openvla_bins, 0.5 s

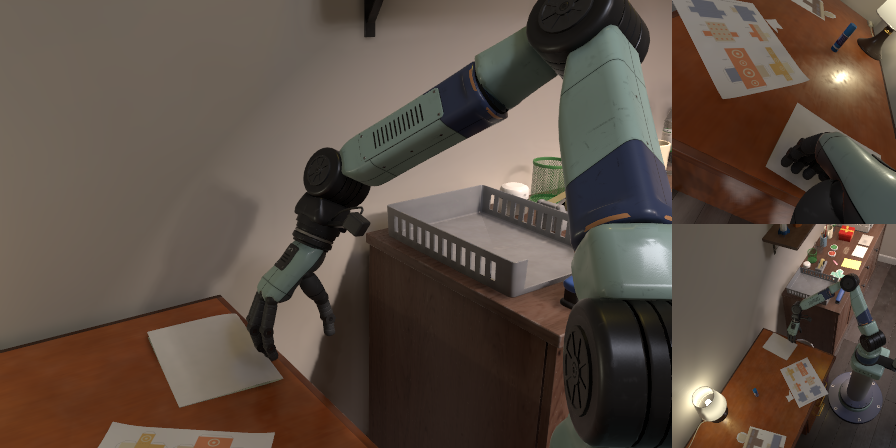R -52 165 967, 19 93 31, -89 30 -35, 76, tips 15 2 125, 21 92 125, 4 94 126, -13 93 121, -28 94 107. Camera 1278, -1 -94 -34

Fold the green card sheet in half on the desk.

115 120 150 128 128 128 202 128 128 128 128 128 128 128 128 128 128 128 128 128 128 128
